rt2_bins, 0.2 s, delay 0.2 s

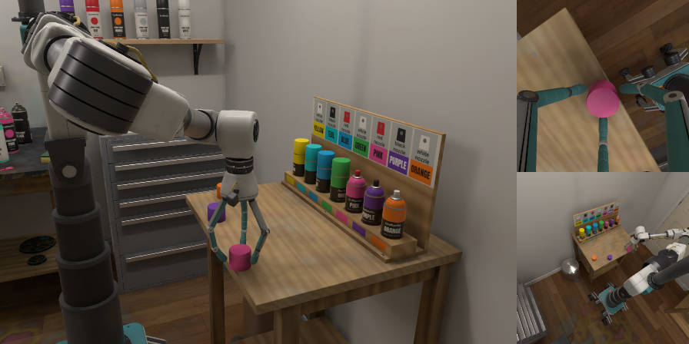R 339 -365 879, 0 0 -100, -49 87 0, 62, tips 0 -38 200, 32 18 199, -32 19 199. Base. Camera 50 -1131 1364, 38 87 -33, 92 -40 1

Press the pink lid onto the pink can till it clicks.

0 128 128 128 128 128 128 185 128 131 128 126 126 128 130 127 128 128 128 128
